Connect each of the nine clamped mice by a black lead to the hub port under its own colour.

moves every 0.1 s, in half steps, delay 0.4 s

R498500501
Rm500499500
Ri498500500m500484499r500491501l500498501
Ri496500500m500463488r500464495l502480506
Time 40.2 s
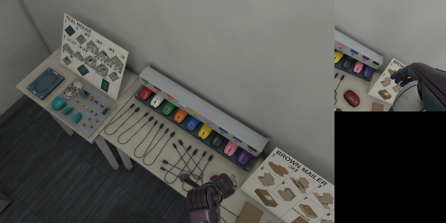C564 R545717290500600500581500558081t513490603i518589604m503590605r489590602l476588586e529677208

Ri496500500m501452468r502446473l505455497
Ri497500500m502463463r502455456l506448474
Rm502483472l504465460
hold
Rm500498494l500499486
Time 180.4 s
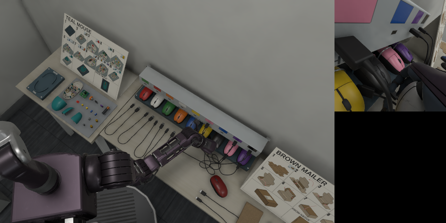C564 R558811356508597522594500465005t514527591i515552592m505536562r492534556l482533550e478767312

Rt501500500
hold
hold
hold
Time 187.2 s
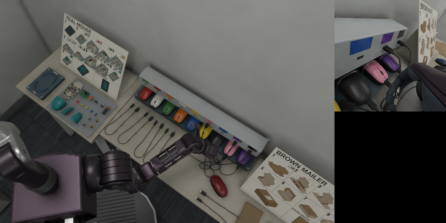C564 R558795348512594532594500465000t513535591i516543592m506537555r491535549l482534544e475768305

R492516490492506503500t501495499i500505500m500500502r500500502l500500501
R488528483485512505500t501489499i499511500m500500504
R483538476478518510500t501488501i499512500m500500504l500500501
R483542476476520510500t500492500i498509500m500500503r500500502l500500501
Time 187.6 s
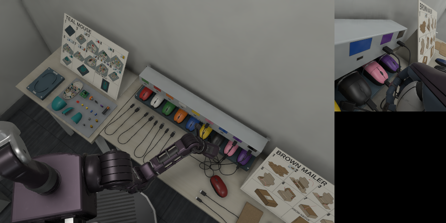C564 R558795348512594532594500465000t513535591i517543592m505536558r491535551l482534546e475768305

R486540479478518510500i499504500l500500501e493496534
R490536484485512505500t500499500i499501500l500500501e490496531
R490536489r500500501l501500501
R491536493496502501500t500501500i500499500
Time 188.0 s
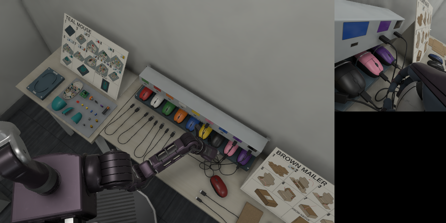C564 R556801344510597522591501458008t515525590i516554591m505536561r491534553l482534547e474768306

R494536494t500501500i500499500l501500501
R496532495r500499501
R499526496
R497522499l500499501
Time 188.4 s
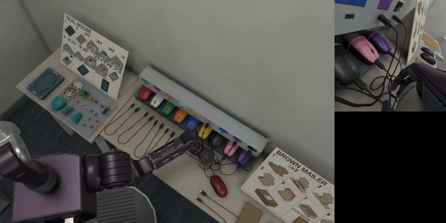C564 R554808341507599513587500451011t515523590i515556591m505536562r491534555l482533549e472767311

R498520501
R498516501
hold
hold
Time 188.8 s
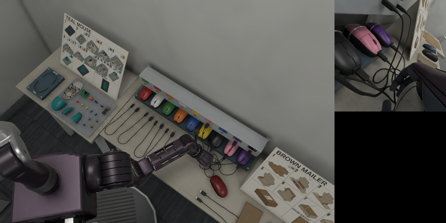C564 R554814340507599512587500451009t515524590i515555591m505536562r491534556l482533549e471768310

hold
R499500503t500504500i500495500
R499500504
Rt500504500
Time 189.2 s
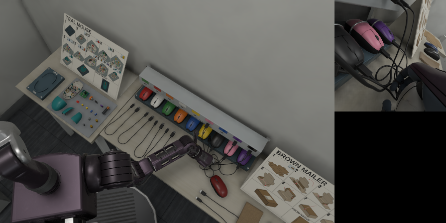C564 R554817340507599512587500451009t515524590i515555591m505536562r491533556l482532550e472768310

Ri501495500
Ri501495500
Rt500501500i501495500
Rt500496500i500495500
Rt500496500i500495500
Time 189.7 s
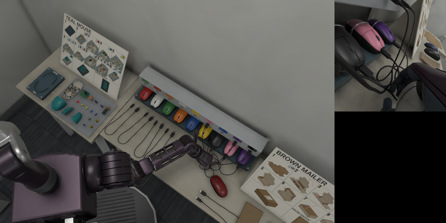C564 R554817341507599512587500451003t515528591i515551592m506536562r491533556l482532550e472767311

Ri501495499
Ri501495499
Rt500501499i500499499
Rt500505498i500497498m500500498r500501498l500501498
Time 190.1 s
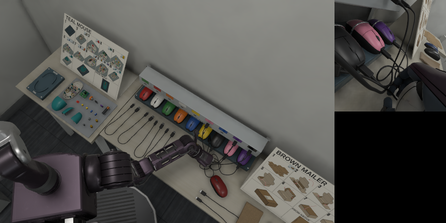C564 R554817341507599512587500451001t515527590i516545592m506536562r491533556l482532550e472767311

Rt500505500i500498499m499500500r500501500l501500500
Rt500504501
Rt500504501m500500501r500500501l500500501
R500492500t500505500
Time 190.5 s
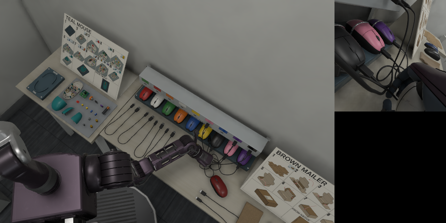C564 R554817341507599512587500451000t515526590i516541591m506536562r491533556l482532550e472767311

R502476499t500506500
R506464500
R509458501t500506499
R512460509502500499500t501506499
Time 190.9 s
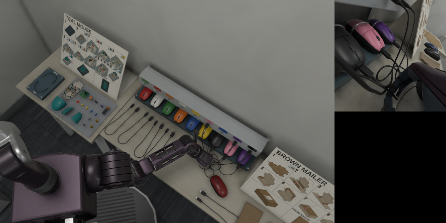C564 R554817341507599512587500451000t514530591i516540591m505536562r492534556l482533550e472767311

R515466518505500496500t501506499
R517474526509500495500t501506498
R519480531511500494500t501507498
R518486532511500494500t501504498i501497498
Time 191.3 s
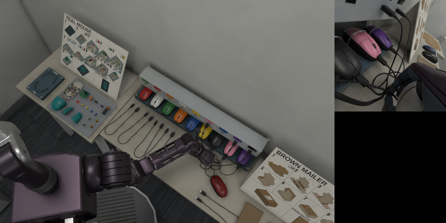C564 R555811341507599512587500451000t514533592i516541592m505536562r492534556l482533550e472767311

R517488530509500495500t501506496i501495496m500500498r500500498l501500498
R512490521507500495500i501494496m500500497
Rr500500497
R499498504m500500497l500500498
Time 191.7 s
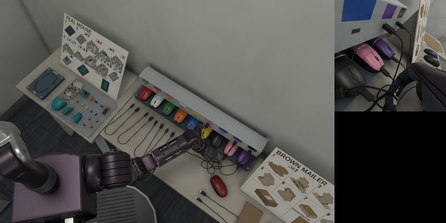C564 R559806346510598518587500451000t514535592i516543593m505536562r492534556l482533550e475767314

Rm500500497r500500498
Rr500500498l500500498
Rm500500497r500500498l501501498
Rr500500498
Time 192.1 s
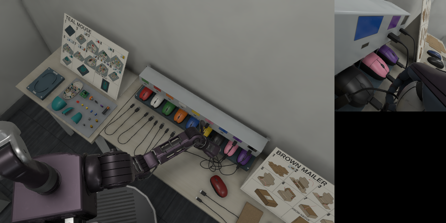C564 R561805349512597521587500451000t514535591i516542592m506536559r492534553l482533548e476766316

Rr500500498l500501498
Rm500501499r500501498
Rm500501499
Re485492531
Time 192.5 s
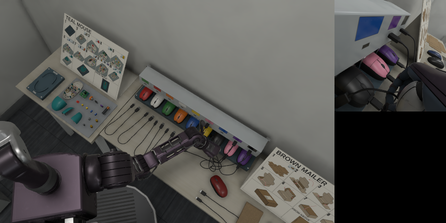C564 R561805350512597522587500451000t514535591i516542592m506537556r492534551l482534546e476766316

R500498500r500501499e468480571
R498498501e459464599
Re466452607
Re476442606
Re490434603
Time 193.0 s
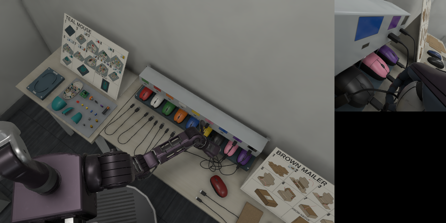C564 R562805350512597522587500451000t514535591i516542592m506538554r492535549l482534544e476766317

Re503426599
Re515420590
Re525414584
Re537414574
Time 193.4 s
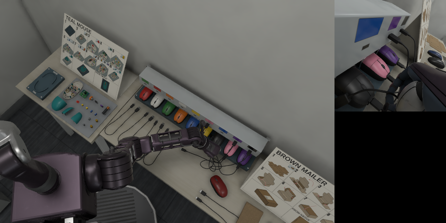C564 R561805350512597522587500451000t514535591i516542592m506538554r492536548l482534544e469758336

Re545416561
Re551420548
Re553426536
Re552434526
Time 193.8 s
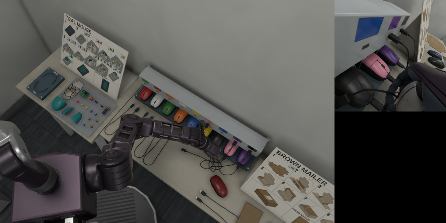C564 R561805350512597522587500451000t514535591i516542592m506538554r492536548l482534544e471743353

Re548444517
Re544454510
Re542458506
R499484503
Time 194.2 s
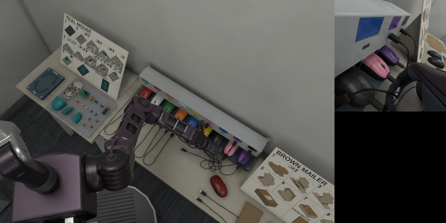C564 R561805350512597522587500451000t514535591i516542592m506538554r492536548l482534544e479728363

R498468507
R497456510
R495454510
R496456508
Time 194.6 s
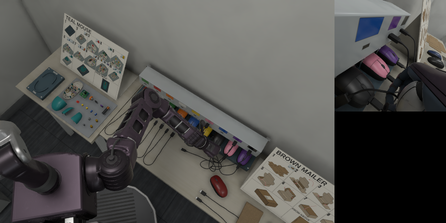C564 R561805350512597522587500451000t514535591i516542592m506538554r492536548l482534544e487719366

R498456505
R496456499
R494456494
R490460489
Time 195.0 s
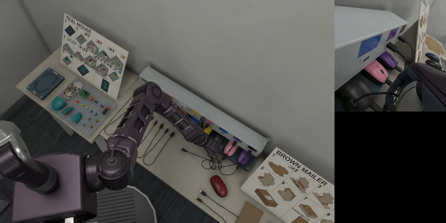C564 R561798352512597522587500451000t514535591i516542592m506538554r492536548l482534544e488712368

R486464486
R481470481500492500500
R477478476500482500500
R470488468500474500500
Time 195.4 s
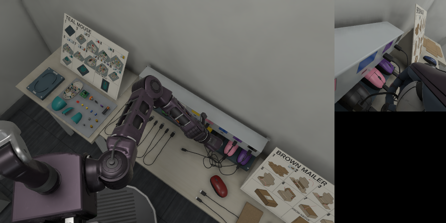C564 R561790352512597522587500451000t514535591i516542592m506538554r492536548l482534544e487704370

R462494465500470500500
R458498464500466500500e461560492
R454502465500464500500e466560489
R451506470500462500500e467562484
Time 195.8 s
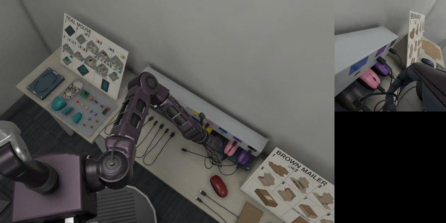C564 R558785349511597522590500455000t514535591i516542592m506538554r492536548l482534544e483703371

R447512476500460500500e463566479
R443518484500460500500e458566477
R440522491500460500500t502506497e457562473
R439526496500460500500e456558471
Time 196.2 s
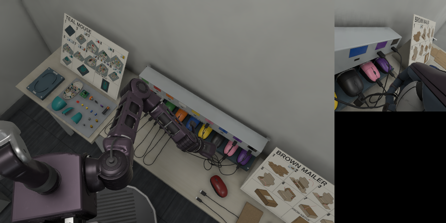C564 R550784343506597524597500475000t514535591i516542592m506538554r492536548l482534544e475713370

R440526498502460499500e459554468
R446524498502462499500e463548468
R448522497500464500500e474534475
R459518497500472500500e489518487
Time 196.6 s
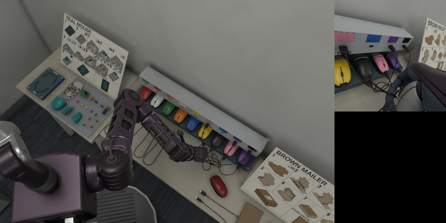C564 R540787340500597524600500501000t514535591i516542592m506538554r492536548l482534544e468725366

R472512499500482500500e501504497
R487506498e504500501
R494502500500496500500
hold
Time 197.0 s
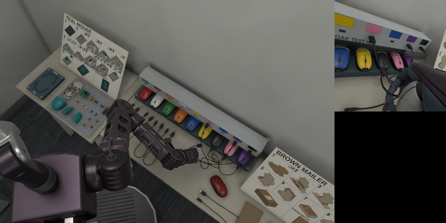C564 R530792339494597523597500526000t514535591i516542592m506538554r492536548l482534544e460734360

R497498499
hold
hold
hold
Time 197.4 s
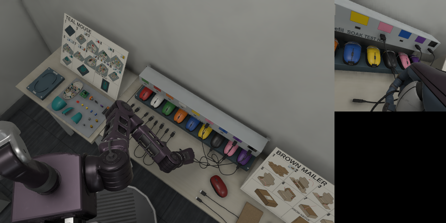C564 R526794339492597523594500534000t514535591i516542592m506538554r492536548l482534544e460735360

hold
hold
hold
hold
